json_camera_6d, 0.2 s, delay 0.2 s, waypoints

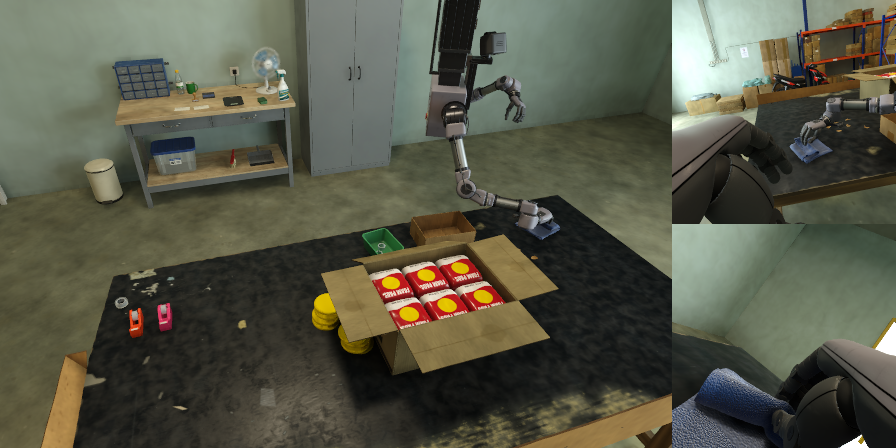R 1058 -15 2250, 44 43 79, 65 -76 6, 2, tips 17 47 119, 22 64 126, 5 63 126, -12 55 122, -30 56 109. L 1019 -613 2536, -36 92 19, -44 -34 83, 48, tips 15 -15 124, 23 -78 125, 5 -78 125, -14 -78 122, -35 -79 110. Base. Camera 1340, 0 -81 -59
{"right": {"position": [1.058, -0.015, 2.250], "rotation": [-0.621, -0.490, 0.612, 0.652, -0.756, 0.056], "gripper": 0.002, "thumb": [0.017, 0.047, 0.119], "index": [0.022, 0.064, 0.126], "middle": [0.005, 0.063, 0.126], "ring": [-0.012, 0.055, 0.122], "little": [-0.030, 0.056, 0.109]}, "left": {"position": [1.019, -0.613, 2.536], "rotation": [-0.823, -0.215, -0.525, -0.441, -0.341, 0.830], "gripper": 0.048, "thumb": [0.015, -0.015, 0.124], "index": [0.023, -0.078, 0.125], "middle": [0.005, -0.078, 0.125], "ring": [-0.014, -0.078, 0.122], "little": [-0.035, -0.079, 0.110]}, "base": [0.000, 0.000, 0.000]}

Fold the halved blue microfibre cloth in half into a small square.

{"right": {"position": [1.055, -0.013, 2.247], "rotation": [-0.621, -0.491, 0.611, 0.656, -0.752, 0.062], "gripper": 0.000, "thumb": [0.017, 0.056, 0.115], "index": [0.020, 0.048, 0.121], "middle": [0.005, 0.054, 0.123], "ring": [-0.012, 0.058, 0.122], "little": [-0.030, 0.059, 0.109]}, "left": {"position": [1.018, -0.612, 2.536], "rotation": [-0.824, -0.214, -0.524, -0.441, -0.339, 0.831], "gripper": 0.047, "thumb": [0.015, -0.015, 0.124], "index": [0.023, -0.078, 0.125], "middle": [0.005, -0.078, 0.125], "ring": [-0.014, -0.078, 0.122], "little": [-0.035, -0.079, 0.110]}, "base": [0.000, 0.000, 0.001]}
